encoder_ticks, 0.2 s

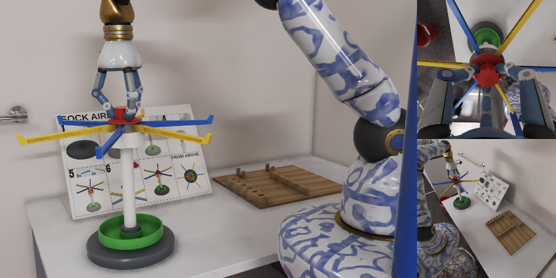R joints -47 31 -25 66 12 85 154, 506 272 1076, 0 -2 -100, -65 -76 1, 32, tips 0 -23 146, 23 13 146, -21 12 146. Torso joints 491. Base. Camera -266 741 1217, 72 -66 -22, -68 -73 -1
1515,2406,1759,2803,2184,3018,3803,32,0,-23,146,23,13,146,-21,12,146,491,0,0,2048

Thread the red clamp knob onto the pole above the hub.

1512,2406,1753,2805,2188,3018,3834,18,1,-5,137,-6,0,129,4,0,132,491,0,0,2048
